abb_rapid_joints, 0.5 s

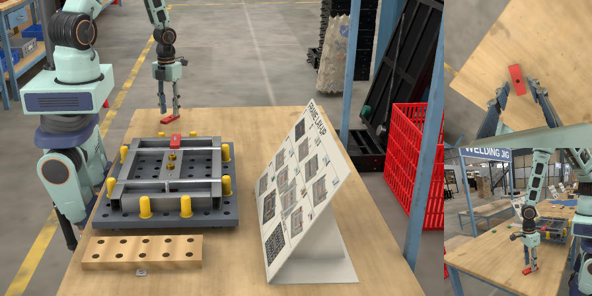R joints -58 41 -9 126 23 15 -28, 270 288 865, 0 0 -100, 85 -53 0, 48. Torso joints 451. Base. Camera 465 -1492 1523, 0 91 -42, 100 -1 -2
MoveAbsJ [-58.1,40.8,-8.7,126.0,22.7,14.6,-28.3], vmax, fine, tool0;
g_MoveTo 47.8;
Set_torso [450.5];
Set_base [0.0,0.0,0.0];

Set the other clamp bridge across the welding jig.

MoveAbsJ [-56.6,43.8,-6.9,125.2,23.1,12.1,-28.8], vmax, fine, tool0;
Set_base [-0.1,-0.2,0.0];
